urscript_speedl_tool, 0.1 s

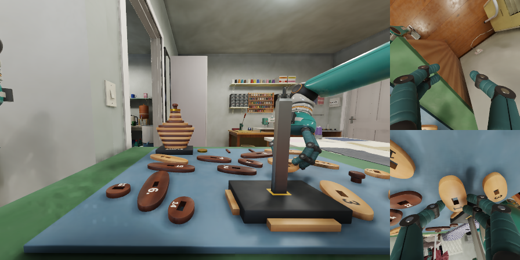R 265 117 359, -41 85 -34, 49 -11 -87, 36, tips 0 -28 146, 12 29 147, -12 22 146. L -483 59 300, 0 100 0, -76 0 65, 57, tips 0 37 146, 12 -36 147, -12 -36 147. Base. Head 0 5. Camera 1034, 0 9 100, 100 0 0

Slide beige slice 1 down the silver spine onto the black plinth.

speedl(in_tool([-0.158, 0.030, -0.157, -0.71, 0.17, -1.21]), a=5) # right
rq_move(211) # right
set_thumb([0.000, 0.000, 0.000]) # right
set_index([0.000, 0.000, 0.000]) # right
set_middle([0.000, 0.000, 0.000]) # right
speedl(in_tool([0.000, 0.000, 0.000, 0.00, 0.00, 0.00]), a=5) # left
rq_move(139) # left
set_thumb([0.000, 0.000, 0.000]) # left
set_index([0.000, 0.000, 0.000]) # left
set_middle([0.000, 0.000, 0.000]) # left
set_base([0.000, 0.000, 0.00])
set_head([0.00, 0.00])
